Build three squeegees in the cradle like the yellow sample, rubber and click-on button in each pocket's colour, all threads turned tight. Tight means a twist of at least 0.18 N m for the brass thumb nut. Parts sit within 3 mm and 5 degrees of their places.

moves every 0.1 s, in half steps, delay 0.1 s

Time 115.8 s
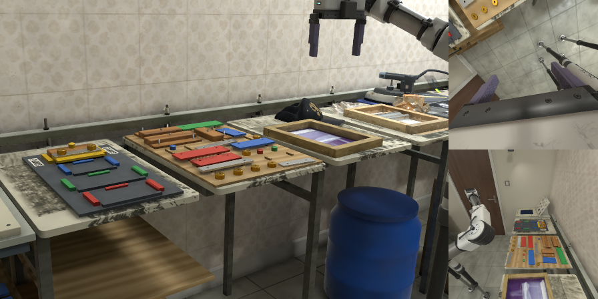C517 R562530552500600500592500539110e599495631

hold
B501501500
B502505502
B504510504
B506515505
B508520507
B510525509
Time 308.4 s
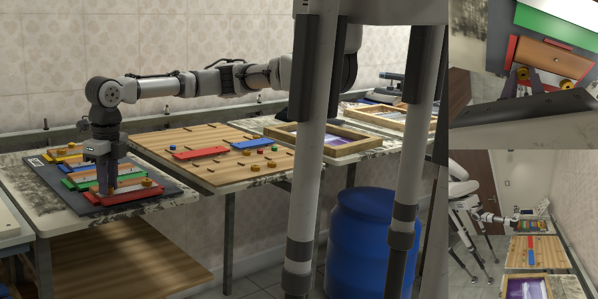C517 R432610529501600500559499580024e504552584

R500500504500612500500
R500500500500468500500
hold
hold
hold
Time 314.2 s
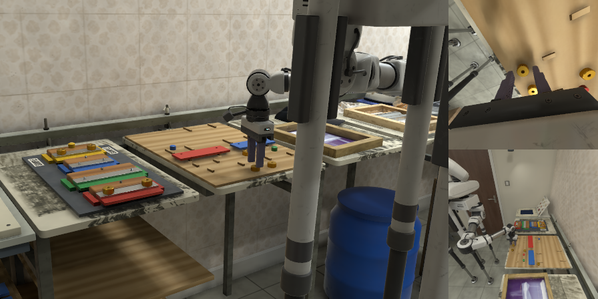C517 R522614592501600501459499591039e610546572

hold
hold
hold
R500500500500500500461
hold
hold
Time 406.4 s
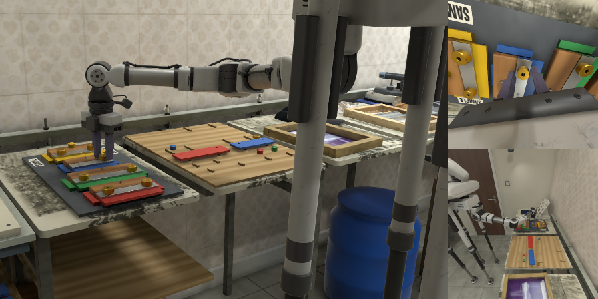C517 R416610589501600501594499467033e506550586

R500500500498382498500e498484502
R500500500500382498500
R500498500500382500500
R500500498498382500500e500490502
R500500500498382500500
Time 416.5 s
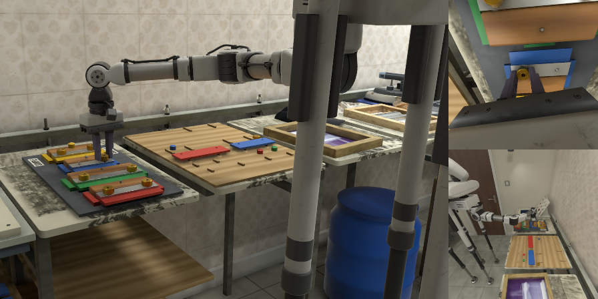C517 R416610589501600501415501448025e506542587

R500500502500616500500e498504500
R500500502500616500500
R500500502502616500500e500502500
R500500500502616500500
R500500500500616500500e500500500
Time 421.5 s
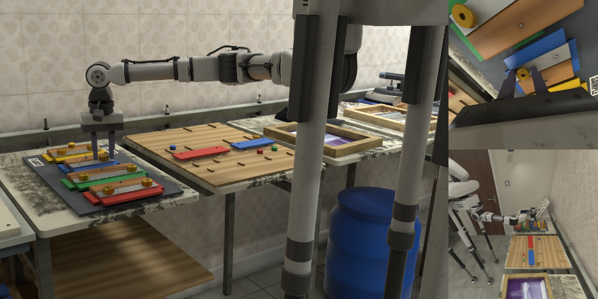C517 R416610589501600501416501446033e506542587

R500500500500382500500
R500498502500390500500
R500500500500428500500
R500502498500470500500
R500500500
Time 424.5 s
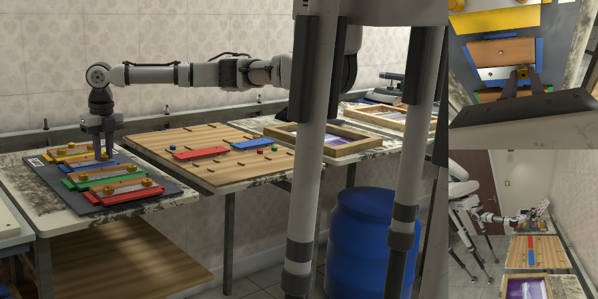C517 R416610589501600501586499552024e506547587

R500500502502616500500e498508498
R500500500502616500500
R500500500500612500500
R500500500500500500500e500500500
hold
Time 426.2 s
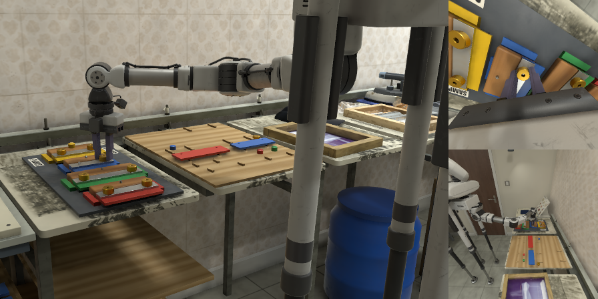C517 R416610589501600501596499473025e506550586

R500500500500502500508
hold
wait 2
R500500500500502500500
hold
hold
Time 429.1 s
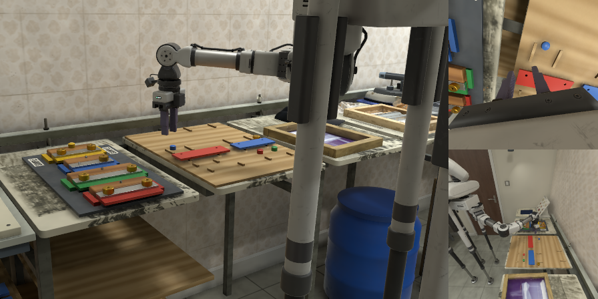C517 R463599624500600501539499592036e552541598

R585500564500462500500
R585500564500460498500
R585500566500460498500e549492493
R585500566500462498500e545488493
R585500564500462500500e539490494
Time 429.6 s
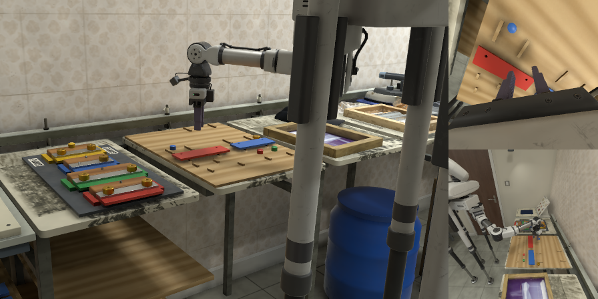C517 R485599641500600500506500600036e565540597

R583500564500462500500e539496490
R585500564500460500500e531498493
R585500564502460500500e527496495
R585500564502460500500e525490495
R585502564502462498500
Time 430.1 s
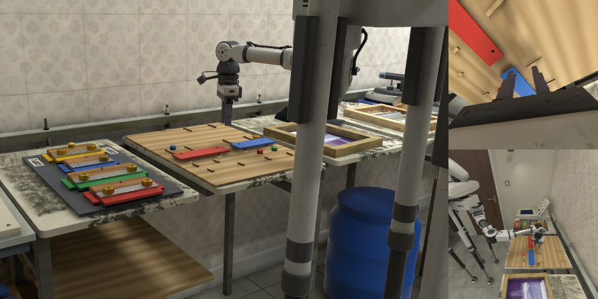C517 R509599659500600500469500595036e573539595

R583506564500462498500
R580512561500464498500
R569526552500468500500
R552534540502476500500
R530534523502486500500e496508500
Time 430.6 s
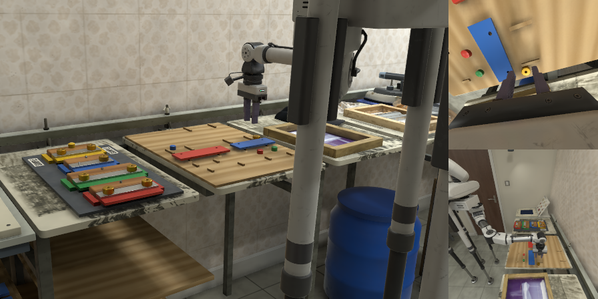C517 R526603672501600499444501583036e573541595

R511528509
R504516502500498498500
hold
R500500502
hold
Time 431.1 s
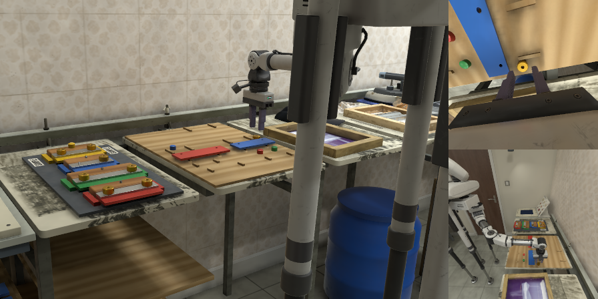C517 R529607674501600500441501581036e572541595

hold
R500514500
R500528498502502502500
R500536498
R500530498
R500524500
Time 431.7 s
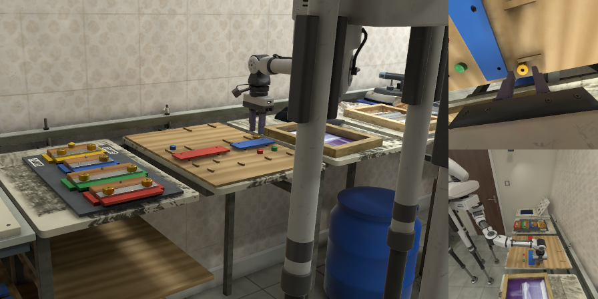C517 R529613674500600501441500581036e573545594

R500518500
R500512500
hold
hold
R500500500500500500464
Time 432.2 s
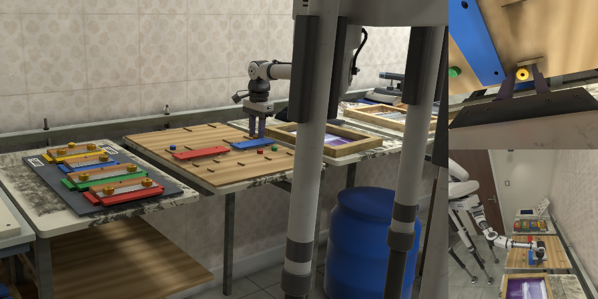C517 R529616674500600501441500581036e572546594

hold
hold
hold
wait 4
R500482500
R498460498
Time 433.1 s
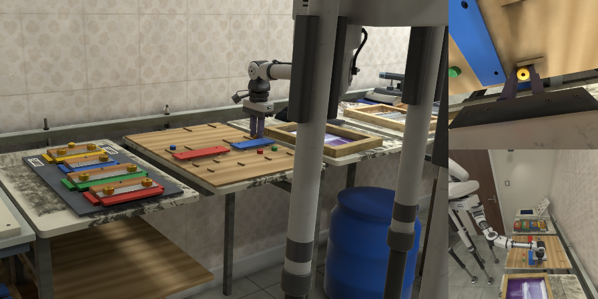C517 R529616674500600501441500581025e572546594

R491438491500498500500
R478430481500496500500e512462503
R455436467500494500500e512466499
R435454450500492500500e506478501
R418474439498490500500e498492500
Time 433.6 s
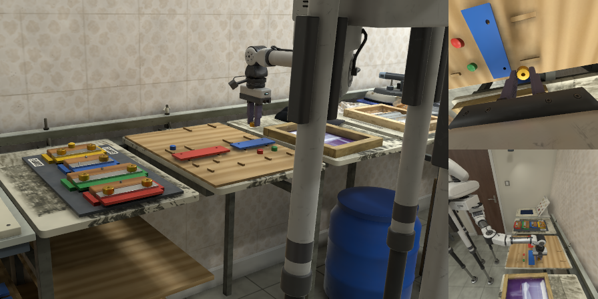C517 R523601669500600501439499579025e575539594

R413490434498488500500e490498503
R411498432498488500500e483502504
R411500432500488500500e477500507
R409500431500490500500e473500507
R409500431500490500500e467500508
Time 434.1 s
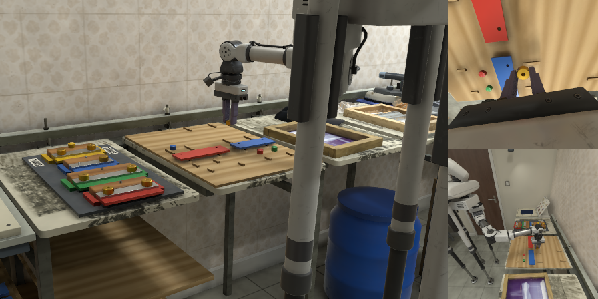C517 R501599652501600501431500573025e571538595

R409498433498488500500
R411500434498488500500
R409500431500488500500
R409500431500488500500e447502506
R409500431500488502500e439496507
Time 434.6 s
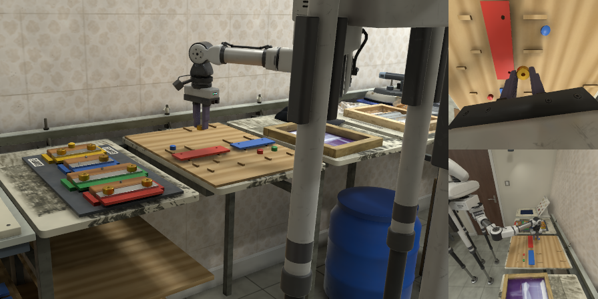C517 R477599635501600501424500565025e558540598

R411500432498490502500e437496505
R411500432500490500500e431502502
R409498433500488500500e426498500
R409498433500488500500
R411500434500488500500
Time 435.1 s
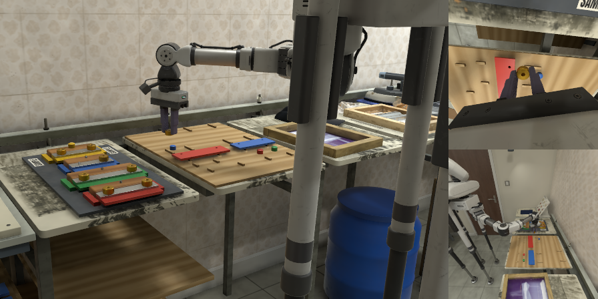C517 R454599618501600501418500557025e541539598

R411500432500488502500
R409500431500488502500e419498485
R409500431500490500500e414492480
R409500431500490500500e412496474
R411500432500488500500e415502468
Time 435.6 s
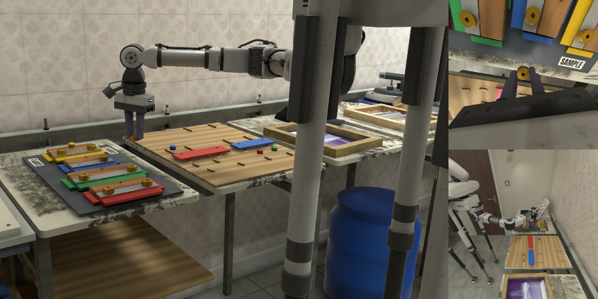C517 R431599600501600501413501549025e519539594

R411498434500488500500e412500462
R411502432500488500500e412496458
R413504434500490502500e413500454
R422508441500490502500e423504453
R437510453500492500500e439504455
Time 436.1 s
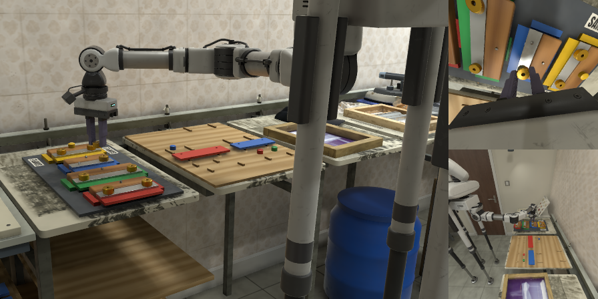C517 R407600582501600500408501539025e497539583

R459516469500494500500e461502469
R479516486e478508483
R492512495e496504496
Re498504498
hold
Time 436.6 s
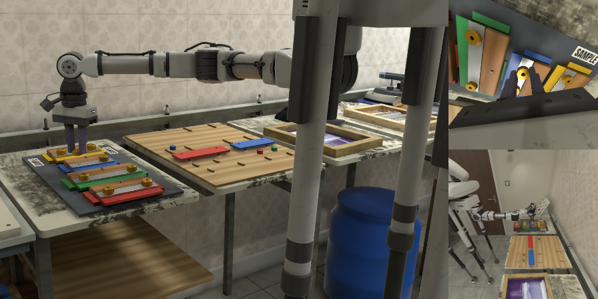C517 R401603578501600501407501537025e491540578

hold
hold
hold
hold
R501514506
R503528512
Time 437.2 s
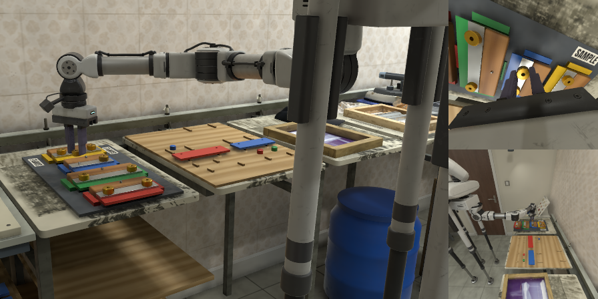C517 R401603578501600501407501537025e491541578

R505530513
R503522508
R502516502
R500514500
hold
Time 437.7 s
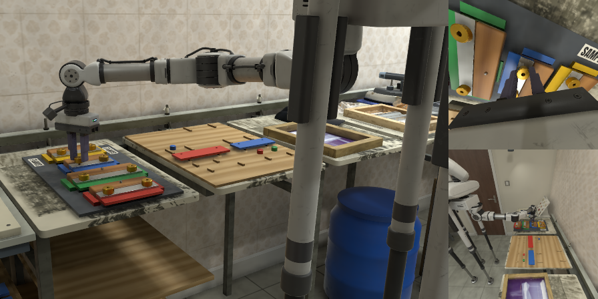C517 R401609580501600501407501537025e492544578

hold
R500506500500544500500e498500500
R500506500500590500500
R500506500500612500500e498504500
R500504500500614500500
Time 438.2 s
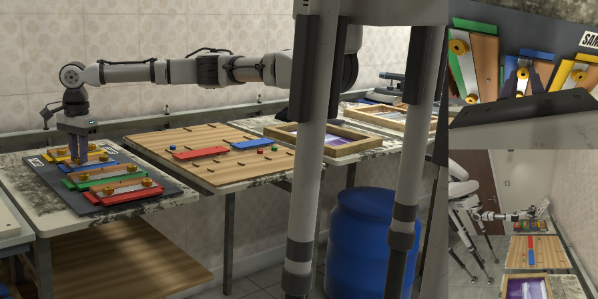C517 R402609580501600501428500569025e492544578

R500504500500614500500
R500504500500614500500e500504500
R500504500500614500500
R498504500500614500500
R498504500500614500500e498506498
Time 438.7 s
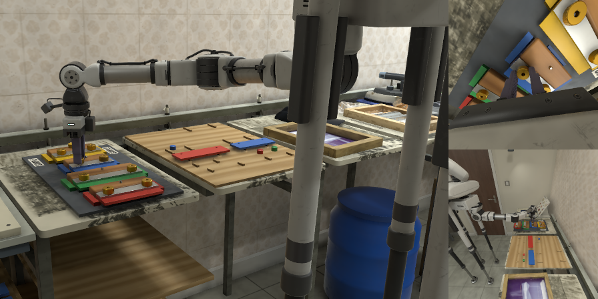C517 R402609579501600501518499598025e492546578

R500504500500614500500
R500504502500614500500
R500504502500616500500e498508498
R500504502500616500500
R500504502500614500500e500502500
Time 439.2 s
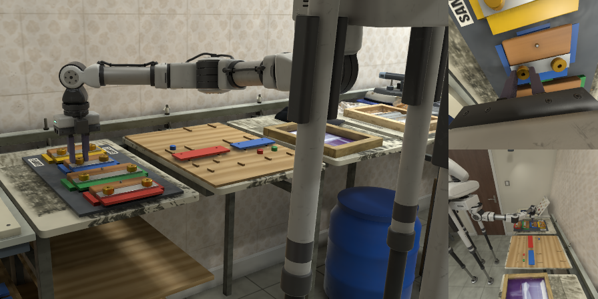C517 R401609579501600501592499538025e492547577

R500504502500614500500
R500504502500614500500
R500504502500614500500e500510498
R500504502500614500500
R500504502500614500500
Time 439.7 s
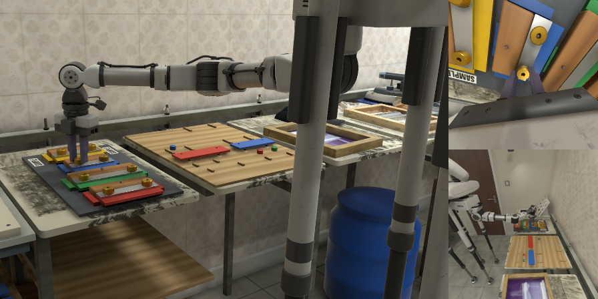C517 R401609579501600501583500444025e492549577

R500504502500608500510e500508498
R500504502500576500508
hold
R500504502500470500500
R500500500500416500500
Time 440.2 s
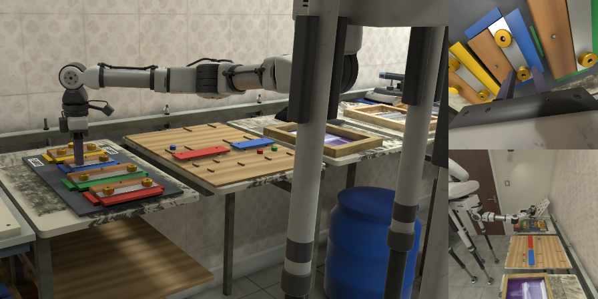C517 R401610580501600501536500407033e492550576

R500500500500388500500e504486504
R500498498500382500500
R502498500500382500500
R500500500500382500500e502490502
R500502500500382500500
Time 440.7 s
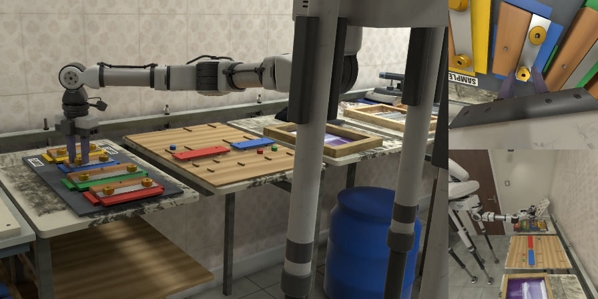C517 R401610579501600501599499487033e492548577

R500500500500382500500
R502500500500382500500e498496502
R500500500500382500500
R500498500500382500500e500488502
R500498500500382500500
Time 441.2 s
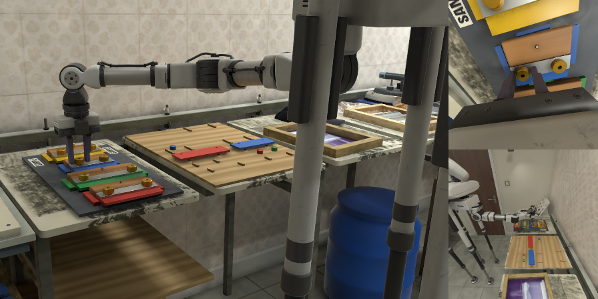C517 R401610579501600501569499572033e492546578

R500498502500382500500
R500502498500382500500e496496500
R500502498500382500500
R500500500500382500500e502488502
R500500500500382500500
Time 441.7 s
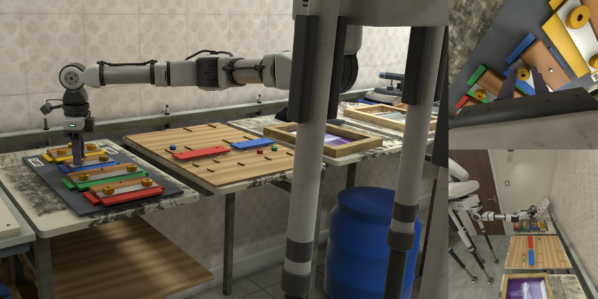C517 R401610579501600500463500593033e492544578

R500500502500382500500
R500500500500382500500e500494500
R500500500500382500500
R498498500500382500500
R500500500500382500500e500496500
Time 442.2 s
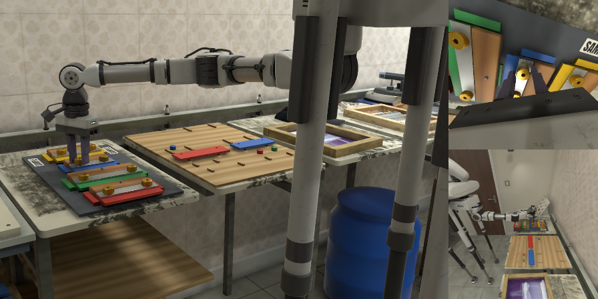C517 R401610580501600500401501516033e491543578

R500500500500382502500
R500500500500382502500
R500502500500382500500e500494500
R500500500500382500500
R500498500500382500500
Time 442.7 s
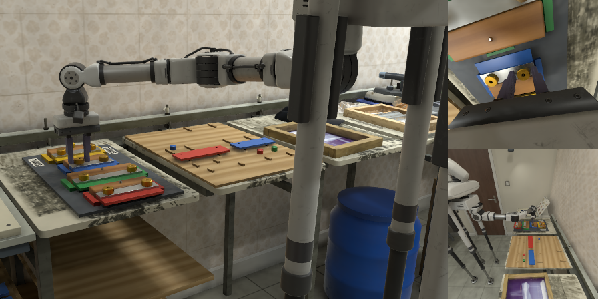C517 R401610580501600501429501430033e491542578

R500498500500390500500e500496500
R500500500500428500500
hold
hold
hold
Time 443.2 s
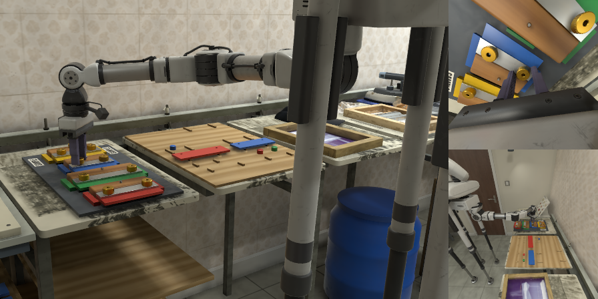C517 R401610579501600501484501401033e491542578

R500500500500506500467
R500500500500518500500
R500500500500554500500
R500500500500590500500e500502500
R500500500500610500500
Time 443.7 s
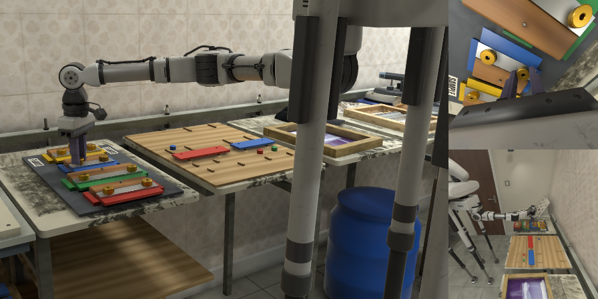C517 R401610579501600500451501413025e491542578

R500500500500616500500e498502500
R500500500500616500500
R500500500500616500500e498502500
R500500500500616500500
R500500500500616498500e496500498
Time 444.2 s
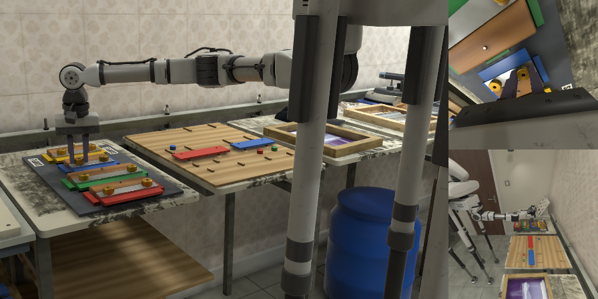C517 R401610580501600500401501486025e492543578

R500500500500616500500
R500500500500616500500
R500500500500616500500e500502500
R500500500500616500500
R500500500500616500500
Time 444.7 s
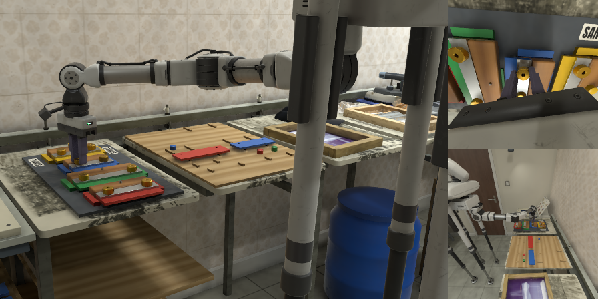C517 R401610579501600501436500577024e492544578

R500500500500616500500e498502500
R500500500500616500500
R500500502500616500500
R500500502500616500500e500506498
R500500502500616500500
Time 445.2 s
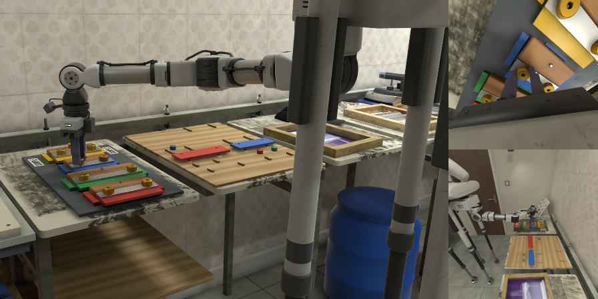C517 R401610579501600501532499595024e492546578

R500500502500616500500e498504498
R500500502500616500500
R500500502500616500500e500502500
R500500502500616500500
R500500502500616500500
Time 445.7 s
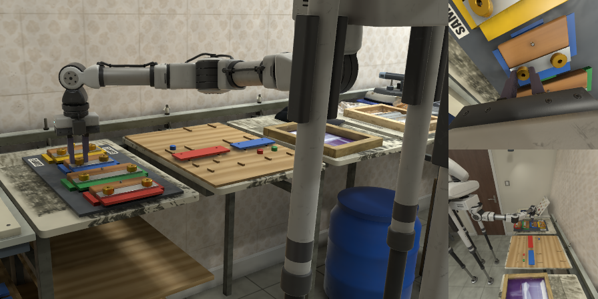C517 R401610579501600501599499513024e491547577

R500500502500616500500e502510498
R500500502500616500500
R500500502500616500500e504502500
R500500502500616500500
R500500502500610500510
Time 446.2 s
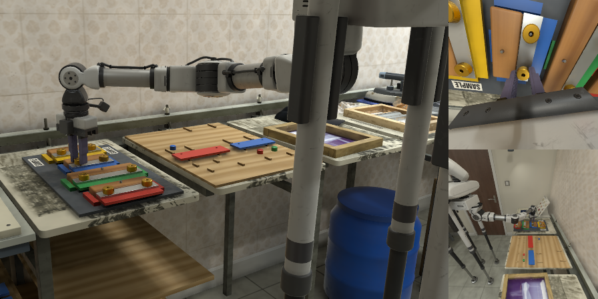C517 R401610579501600500571500430024e492549577

R500500502500578500509
R500500502500532500500
R500500502502468500500e500492502
R500500502502414500500
R500500502500386500500
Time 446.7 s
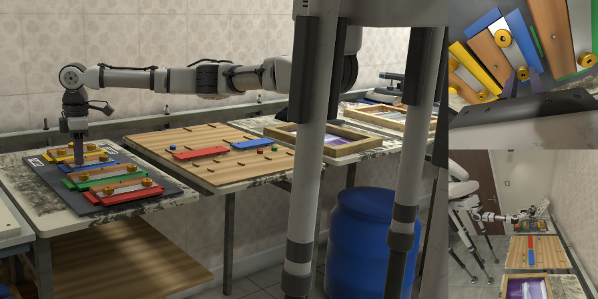C517 R401610579501600501549500413024e492549577

R500500502500380500500e500490502
R500500500500380500500
R500498500500380500500e502490502
R500500498500382500500
R500500500500382500500e502490502
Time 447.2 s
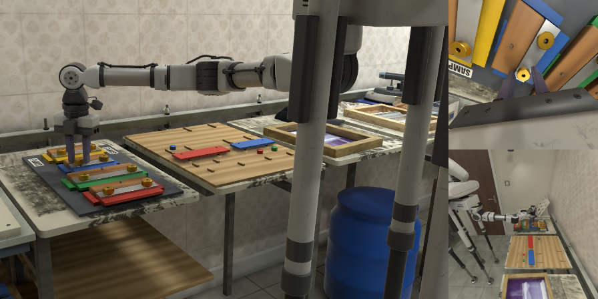C517 R401610580501600501600499498033e492548577

R500502500500382500500
R500500500500382500500e500488502
R500500498500382500500
R500498500500382500500
R500500500500382500500e500496500
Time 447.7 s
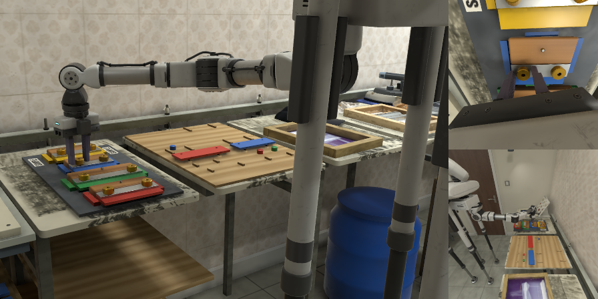C517 R401610580501600501553499585033e492546578

R500502500500382500500
R500500500500382500500e502488502
R500502500500382500500
R500500500500382500500
R500500500500382500500e498496500
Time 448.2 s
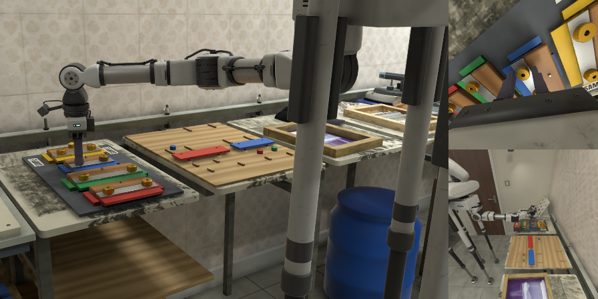C517 R401610580501600501445500583033e492544578

R500500500500382500500
R500498500500384500500e500492500
R500500498500382500500
R500500500500382500500e500494500
R500502500500382500500
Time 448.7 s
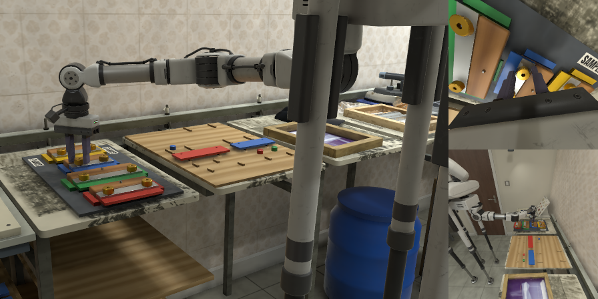C517 R401610579501600501400501505033e491543578

R500500502500382500500e502490502
R500500500500382500500
R500498500500382500500
R500498500500382500500e502496500
R500500500500390500500
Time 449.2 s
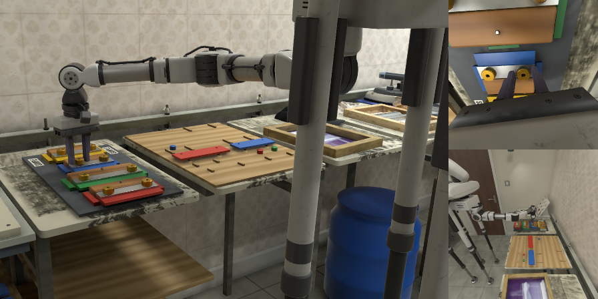C517 R401610580501600501445501417033e491542578

R500500500500428500500
hold
hold
hold
R500500500500506500467
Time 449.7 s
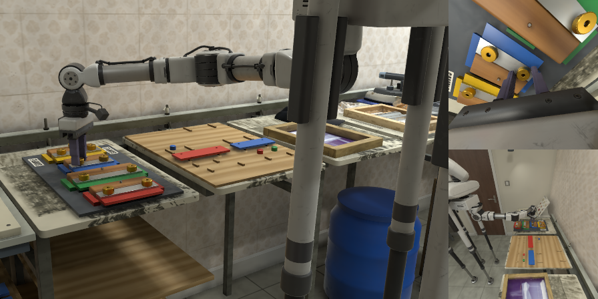C517 R401610580501600501484501401033e491542578

R500500500500518500500
R500500500500554500500e502500500
R500500500500590500500
R500500500500610500500e502500500
R500500500500614500500
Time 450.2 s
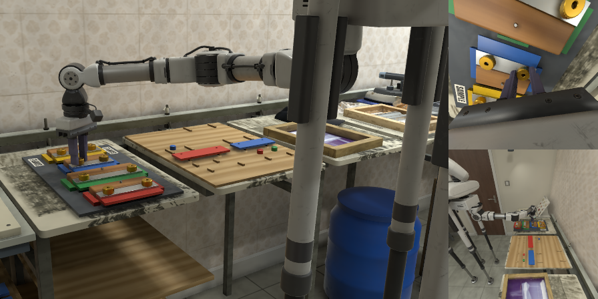C517 R401610579501600501443501418025e491542578

R500500500500616500500e502502500
R500500500500616500500
R500500500500616500500e500502500
R500500502500616500500
R500500502500616500500e500502500
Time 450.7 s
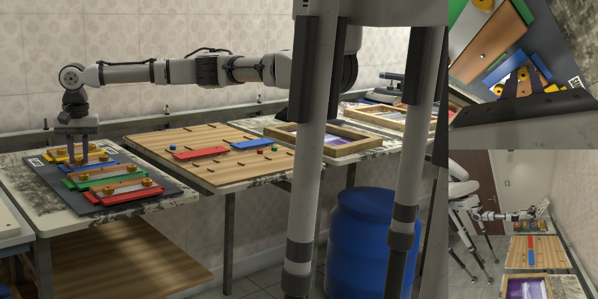C517 R401610579501600501400501506025e491543578

R500500502500616500500
R500500500500616500500e498502500
R500500500500616500500
R500500500500616500500e498502500
R500500502500612500500
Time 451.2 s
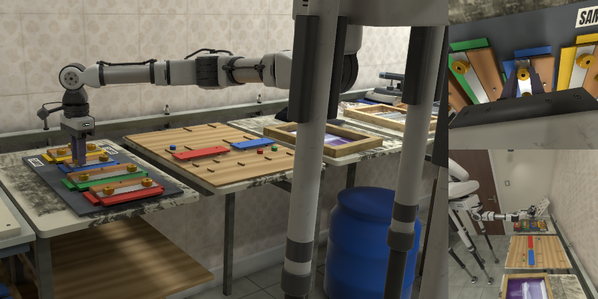C517 R401610579501600500452500588024e492544578

R500500502500586500500
R500500502500558500500
R500500500500542500500
R500500500500538500500e500494502
R500500500500538500500
